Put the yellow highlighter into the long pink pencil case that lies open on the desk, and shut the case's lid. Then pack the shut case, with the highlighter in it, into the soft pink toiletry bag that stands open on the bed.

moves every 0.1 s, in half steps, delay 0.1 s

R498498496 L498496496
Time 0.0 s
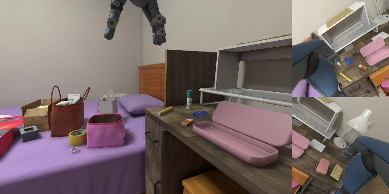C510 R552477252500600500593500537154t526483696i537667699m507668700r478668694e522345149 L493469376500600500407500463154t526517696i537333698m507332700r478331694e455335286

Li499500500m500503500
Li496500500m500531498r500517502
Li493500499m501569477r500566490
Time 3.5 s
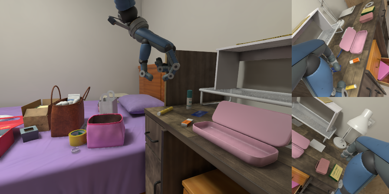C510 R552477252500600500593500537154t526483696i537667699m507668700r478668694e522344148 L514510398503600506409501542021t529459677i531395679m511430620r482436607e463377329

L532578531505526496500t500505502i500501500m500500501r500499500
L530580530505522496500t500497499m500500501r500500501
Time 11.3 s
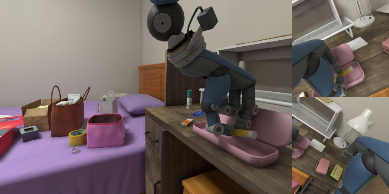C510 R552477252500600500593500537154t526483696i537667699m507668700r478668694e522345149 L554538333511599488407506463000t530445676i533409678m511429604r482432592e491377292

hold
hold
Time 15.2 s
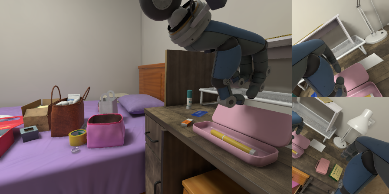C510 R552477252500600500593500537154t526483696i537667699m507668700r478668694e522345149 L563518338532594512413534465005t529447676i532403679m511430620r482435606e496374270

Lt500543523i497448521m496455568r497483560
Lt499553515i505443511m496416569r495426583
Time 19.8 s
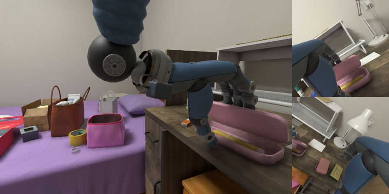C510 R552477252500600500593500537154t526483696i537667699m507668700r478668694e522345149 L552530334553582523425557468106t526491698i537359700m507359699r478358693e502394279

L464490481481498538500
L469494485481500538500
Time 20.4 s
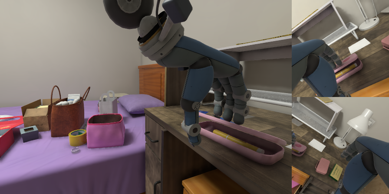C510 R552477252500600500593500537154t526483696i537667699m507668700r478668694e522345149 L541531329517598507411519458108t526492698i537359700m507358699r478358693e494372275

L498514499484500535500
L503518502486500532500
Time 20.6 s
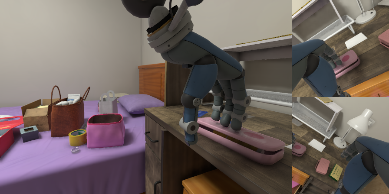C510 R552477252500600500593500537154t526483696i537667699m507668700r478668694e522345149 L540532328505600502410505457108t526492698i537359700m507358699r478358693e490367279

hold
L494524498495500514500i500498500
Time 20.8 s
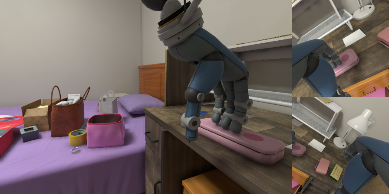C510 R552477252500600500593500537154t526483696i537667699m507668700r478668694e522345149 L541531328497600498410496457107t526492698i537360699m507359699r478358693e486364285

Lm499498501
Lm499497501
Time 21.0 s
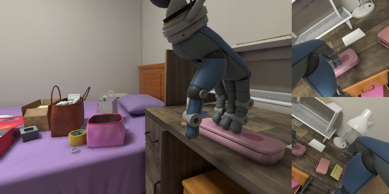C510 R552477252500600500593500537154t526483696i537667699m507668700r478668694e523345149 L541531329495600497410494458106t526492698i537360699m507360699r478358693e485364287

Li499496501m499496502
L492518494i499495501
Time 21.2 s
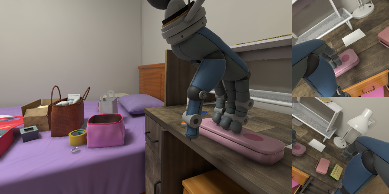C510 R552477252500600500593500537154t526483696i537667699m507668700r478668694e523345149 L541531329496600497409495458105t526492698i537361699m507361699r478358693e485364287

L498498493497496510500i499494501m499495502
L510480500498492509500m499494501
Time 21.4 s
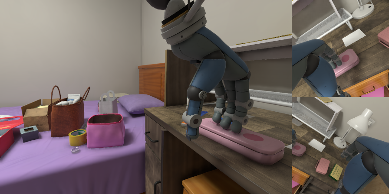C510 R552477252500600500593500537154t526483696i537667699m507668700r478668694e523345149 L541531329496600497409495458105t526492698i537361700m507361699r478358693e485364286

L530472520499492504500i500496499
L551470543502494497500i500501499m500498500
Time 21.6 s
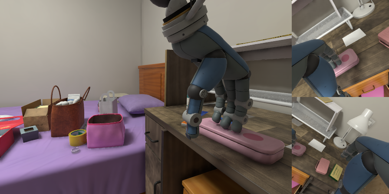C510 R553478252500600500593500537154t526483696i537667699m507668700r478668694e523345149 L541530329494600497410493456109t526492698i536356700m507358700r478358693e485363286

L559484564503498492500i500502499m501502499
L557508567506498489500e514552548
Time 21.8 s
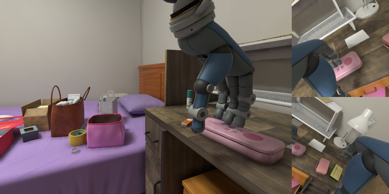C510 R553477252500600500593500537154t526483696i537667699m507668700r478668694e522345149 L546528332494600497411494454111t526492698i537356700m506355700r478358693e483362288

L546532559e528568536
L531550538504500491500m500501500
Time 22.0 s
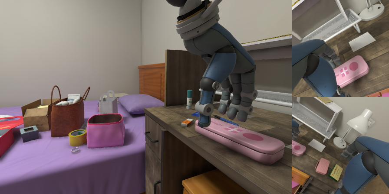C510 R552477252500600500593500537154t526483696i537667699m507668700r478668694e522344149 L551528339496600498411496454109t526492698i536358699m507357700r478358693e483365293

L514554518
L503548502504500495500
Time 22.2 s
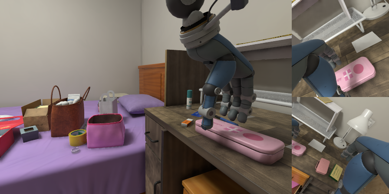C510 R552477252500600500593500537154t526483696i537667699m507668700r478668694e522344149 L555532343498600499411498454109t526492698i536358699m507357699r478358693e485370295

L498528496
L496512495
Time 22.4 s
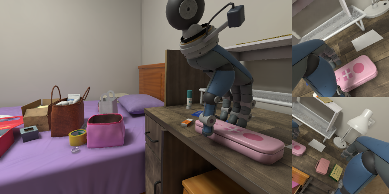C510 R553477252500600500593500537154t526483696i537667699m507668700r478668694e522344149 L556537344499600499411499454109t526492698i536358699m507358699r478358693e487375296

hold
hold
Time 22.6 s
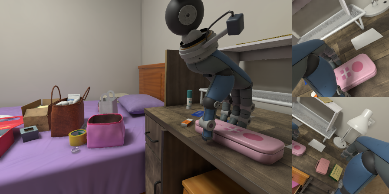C510 R552477252500600500593500537154t526483696i537667699m507668700r478668694e522344149 L556539344500600500411500454109t526492698i536358699m507358699r478358693e489376294

hold
Lt500494500i500507500m500505500r500505500
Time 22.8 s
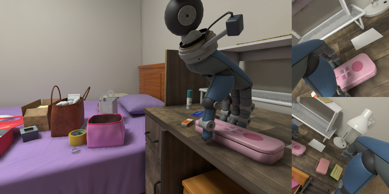C510 R552477252500600500593500537154t526483696i537667699m507668700r478668694e522344149 L556539344500600500411500454109t526492698i536358699m507358699r478358693e490377294

hold
Lt500494500i500506500m500505500r500505500
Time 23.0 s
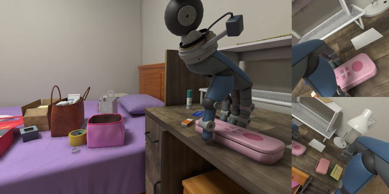C510 R552477252500600500593500537154t526483696i537667699m507668700r478668694e522344149 L556539344500600500411500454106t526491698i536359699m507359700r478359693e490377294

Lt500495500i501506500m500505500r500505500
Lt500495500i501506500m500505500r500505500
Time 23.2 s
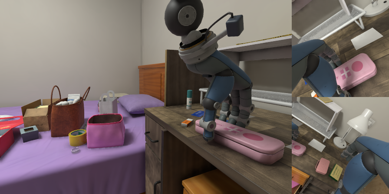C510 R552477252500600500593500537154t526483696i537667699m507668700r478668694e522344149 L556539344500600500411500454097t526487698i536364699m507363699r478363693e490377293

Lt500496500i500506500m500505500r500505500
L500496497t500495500i500505500m500505500r500505500
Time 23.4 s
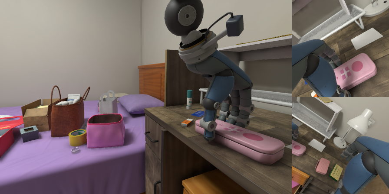C510 R552477252500600500593500537154t526483696i537667699m507668700r478668694e522344149 L556539344500600500411500454091t526484698i537368699m507366700r478366693e490377293

Lt500496500i500505500m500505500r500505500
Lt500496500i500505500m500505500r500505500
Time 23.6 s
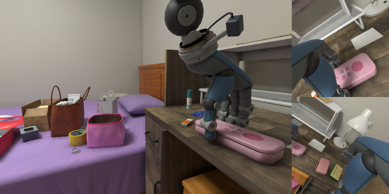C510 R552477252500600500593500537154t526483696i537667699m507668700r478668694e522344149 L556539344500600500411500454086t526482698i537371699m507369700r478369693e490377293

Lt500496500i500505500m500505500r500505500
Lt500501500i500499500m500505500r500505500
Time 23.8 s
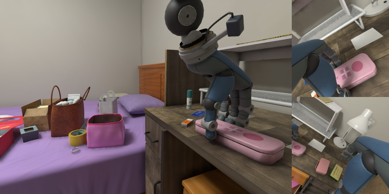C510 R552477252500600500593500537154t526483696i537667699m507668700r478668694e522344149 L556539344500600500411500454081t526480698i537374699m507372700r478372693e490377294

Lm500505500r500505500
Lt500495500i500502500m499500500r500504500
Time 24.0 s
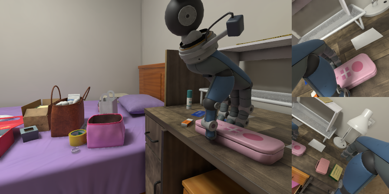C510 R552477252500600500593500537154t526483696i537667699m507668700r478668694e522344149 L556539344500600500411500454079t526480698i537375699m507374700r478375694e490377294

Lt501487499i500506500m500500499r500501500
Lt501481498i500510499m500502499r500501500
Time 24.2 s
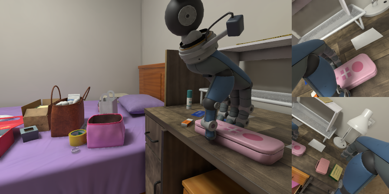C510 R552477252500600500593500537154t526483696i537667699m507668700r478668694e522344149 L556539344500600500411500454081t526481698i537373699m507376700r478376694e490377294

Lm500504499
L497488498t500483498i500510499m500506499
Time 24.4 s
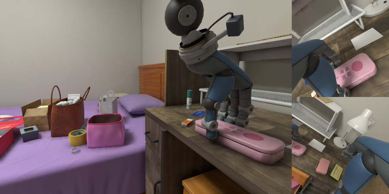C510 R552477252500600500593500537154t526483696i537667699m507668700r478668694e522344149 L556539344500600500411500454077t527478698i537375700m507375699r478376694e490377294

L496464499t500483499
L491434506
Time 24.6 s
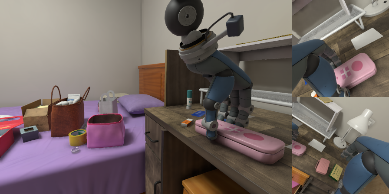C510 R552477252500600500593500537154t526483696i537667699m507668700r478668694e522344149 L556539344500600500411500454077t527478698i537375699m507375699r478376694e490377293

L477404518503498502500
L459392532504496505500
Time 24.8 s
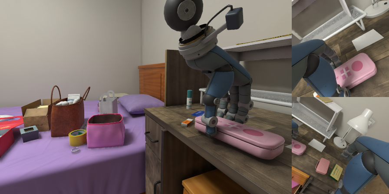C510 R553477252500600500593500537154t526483696i537667699m507668700r478668694e522344149 L555534345500600500411500454077t527478698i537375699m507375699r478376694e488373293

L436402549507492508500
L418422563508490509500
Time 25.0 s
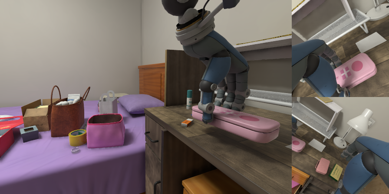C510 R552477252500600500593500537154t526483696i537667699m507668700r478668694e522344149 L553528346500600502412500453077t527478698i537375699m507375699r478376694e483365293

L403454573509490512500
L395474577510488513500
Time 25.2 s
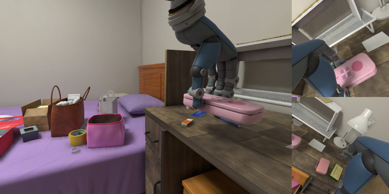C510 R552477252500600500593500537154t526483696i537667699m507668700r478668694e522344149 L546518353497600505413500450077t527478698i537375699m507375699r478376694e478359293

L394488578512488514500
L391494579514486515500t499483498
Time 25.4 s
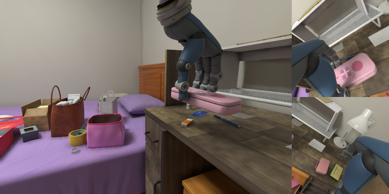C510 R552477252500600500593500537154t526483696i537667699m507668700r478668694e522345149 L537515360494600507415499447077t527478698i537375699m507375699r478376694e475356294

L394496578514488515500e518518496
L393498580514486515500e523526500
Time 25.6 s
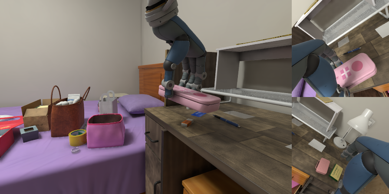C510 R552477252500600500593500537154t526483696i537667699m507668700r478668694e522345149 L527515368490599511417498444077t527478698i537375699m507375699r478376694e475356294

L395498581515488514500e525530504
L396500582515486514500
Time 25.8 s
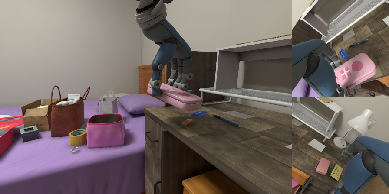C510 R552477252500600500593500537154t526483696i537667699m507668700r478668694e522345149 L518515375485598514419496441077t527478698i537375699m507375699r478376694e476357293

L396500582515486514500
L397502585514486515500
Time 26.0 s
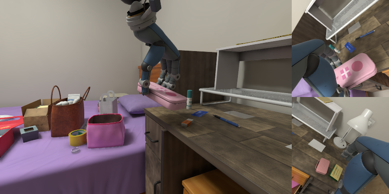C510 R552477252500600500593500537154t526483696i537667699m507668700r478668694e523344149 L508515383482597517422496437077t527478698i537375699m507375699r478376694e477358294

L400504588515488514500
L401506589515488514500
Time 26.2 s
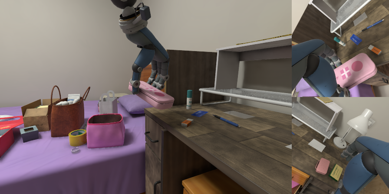C510 R552477252500600500593500537154t526483696i537667699m507668700r478668694e523344149 L501515388478596519424496435077t527478698i537375699m507375699r478376694e478361296

L401508589516488515500
L403508590516488515500
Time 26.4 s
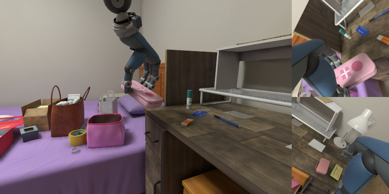C510 R552477252500600500593500537154t526483696i537667699m507668700r478668694e523344149 L490516399473594522427495431077t527478698i537375699m507375699r478376694e479364298

L406508592516488512500e530578530
L406510592516488512500
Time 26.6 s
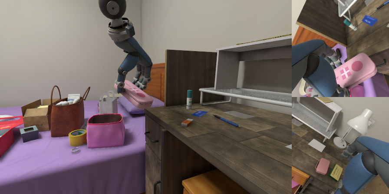C510 R552477252500600500593500537154t526483696i537667699m507668700r478668694e523344149 L481517407468591525430495428077t527478698i537375699m507375699r478376694e481369301

L407510595516488512500
L407512595515488514500
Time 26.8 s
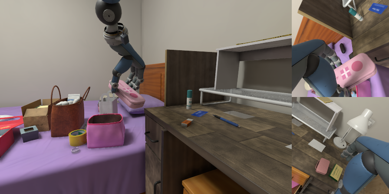C510 R552477252500600500593500537154t526483696i537667699m507668700r478668694e522344149 L473519416464589527433496426077t527478698i537375699m507375699r478376694e483374304

L408512596516488512500
L410514595516488512500
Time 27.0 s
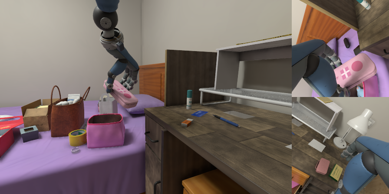C510 R552477252500600500593500537154t526483696i537667699m507668700r478668694e522344148 L464520424459587529437496423077t527478698i537375699m507375699r478376694e483380309

L410518595516488512500t498483498
L412526591516490512500
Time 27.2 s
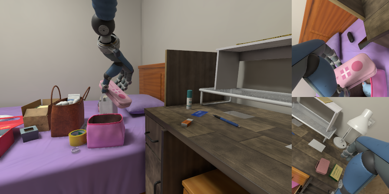C510 R552477252500600500593500537154t526483696i537667699m507668700r478668694e522344148 L456521433455584530440496420077t527478698i537375699m507375699r478376694e483386313

L414542588514492511500
L423560577514494508500
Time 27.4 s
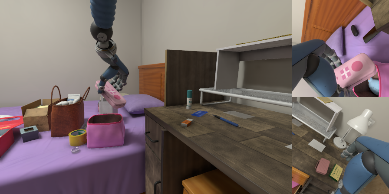C510 R552477252500600500593500537154t526483696i537667699m507668700r478668694e523344148 L450523440452582531442497418077t526478698i537375699m507375699r478376694e482394318

L436570562512494507500
L455566541
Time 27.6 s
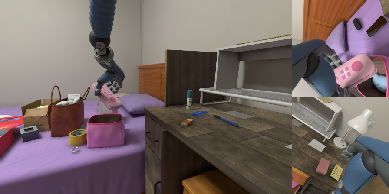C510 R552477252500600500593500537154t526483696i537667699m507668700r478668694e523344148 L442527448448580532445497417077t526478698i537375699m507375699r478375694e481403323

L476542519508500503500
L491514506
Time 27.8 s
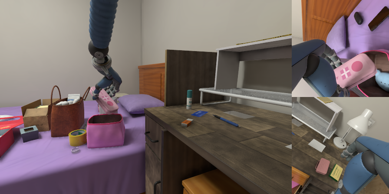C510 R552477252500600500593500537154t526483696i537667699m507668700r478668694e523344148 L437534454446578532447498415077t526478698i537375699m507375699r478375694e480413326

hold
hold
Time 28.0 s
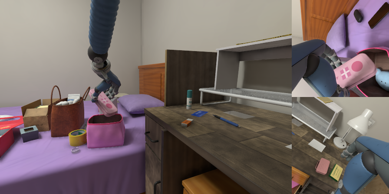C510 R552477252500600500593500537154t526483696i537667699m507668700r478668694e523344148 L434538455445577533447499415077t526478698i537375699m507375699r478375694e481417326

hold
L501526496e504548498
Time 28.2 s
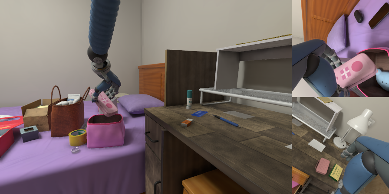C510 R552477252500600500593500537154t526483696i537667699m507668700r478668694e523344148 L435538455445576534447500415077t526478698i537375699m507375699r478375694e481418325

L504554491502502501500e506576495
L507584488e507606490
